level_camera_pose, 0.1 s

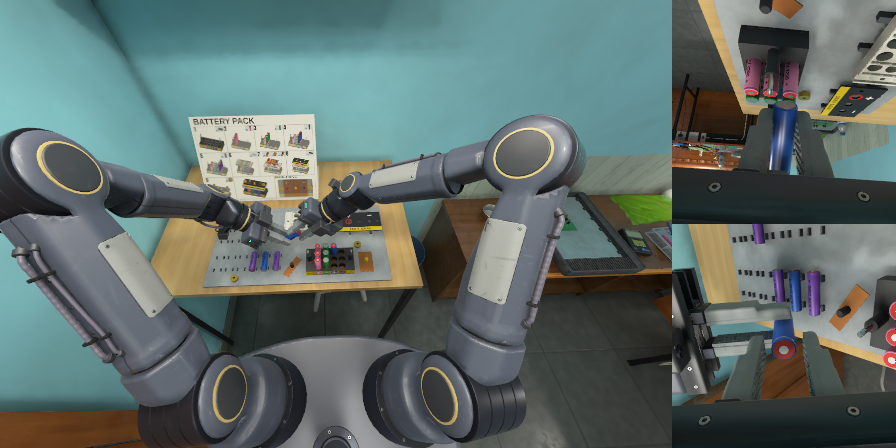R -105 574 383, -70 71 -3, 71 70 3, 30. L -138 602 386, 71 71 3, -4 0 100, 17. Base. Camera 742, 0 81 59, 100 0 0
R474644346430571497571570503030 L466650346571571503496500600017 B500500500

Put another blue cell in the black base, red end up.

R474644346430571497571570503002 L466650346571571503496500600000
